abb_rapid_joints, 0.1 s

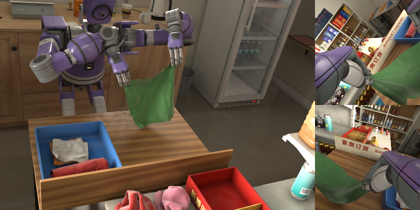R joints 119 18 -62 123 57 -104 102, 454 70 247, 5 37 -93, 100 -6 3, 0, tips 14 39 125, 20 50 125, 4 48 126, -13 47 122. L joints 146 79 -72 124 87 -80 19, 463 278 336, 29 13 -95, -88 42 -21, 0, tips 14 -41 125, 20 -51 126, 4 -46 125, -12 -47 121. Torso joints 340. Base. Camera 1634 -404 927, -75 41 -52, 39 91 16
T_ROB_R: MoveAbsJ [118.6,18.4,-62.2,123.1,57.2,-103.8,101.9], vmax, fine, tool0;
T_ROB_R: g_MoveTo 0.0;
T_ROB_R: Set_thumb [14.2,39.2,125.1];
T_ROB_R: Set_index [19.6,50.2,125.5];
T_ROB_R: Set_middle [4.1,47.9,125.9];
T_ROB_R: Set_ring [-12.8,47.2,122.0];
T_ROB_L: MoveAbsJ [145.7,78.7,-71.9,124.1,87.4,-79.6,19.3], vmax, fine, tool0;
T_ROB_L: g_MoveTo 0.0;
T_ROB_L: Set_thumb [14.4,-41.0,124.7];
T_ROB_L: Set_index [20.1,-51.3,125.8];
T_ROB_L: Set_middle [4.2,-45.8,124.8];
T_ROB_L: Set_ring [-12.5,-47.2,121.1];
Set_torso [340.0];
Set_base [0.0,0.0,0.0];

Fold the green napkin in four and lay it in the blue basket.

T_ROB_R: MoveAbsJ [123.4,17.9,-63.6,121.0,62.0,-105.3,100.4], vmax, fine, tool0;
T_ROB_R: Set_thumb [16.6,60.7,117.0];
T_ROB_R: Set_index [19.4,37.9,120.8];
T_ROB_R: Set_middle [4.8,42.2,122.7];
T_ROB_R: Set_ring [-12.8,47.1,122.0];
T_ROB_L: MoveAbsJ [145.7,78.2,-72.5,123.9,87.4,-82.7,25.3], vmax, fine, tool0;
T_ROB_L: Set_thumb [16.8,-60.8,116.7];
T_ROB_L: Set_index [19.5,-38.6,121.1];
T_ROB_L: Set_middle [4.6,-42.1,122.4];
T_ROB_L: Set_ring [-12.5,-47.5,121.1];
Set_base [0.0,0.1,0.0];
